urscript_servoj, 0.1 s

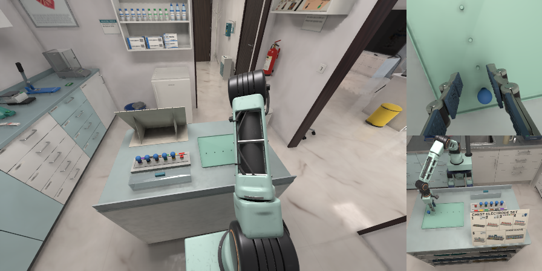R joints 6 50 -24 81 22 54 -125, 572 -211 954, -1 0 -100, 100 0 -1, 42. Torso joints 430. Base. Camera 2 122 1572, 72 -11 -68, -16 -99 0
servoj([0.1083, 0.8654, -0.4136, 1.4167, 0.3821, 0.9452, -2.1900])
rq_move(178)
set_torso([0.430])
set_base([0.000, 0.000, 0.0000])

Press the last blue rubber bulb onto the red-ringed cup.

servoj([0.1955, 0.9205, -0.4103, 1.3198, 0.3845, 0.9793, -2.2455])
set_base([0.000, 0.000, -0.0001])
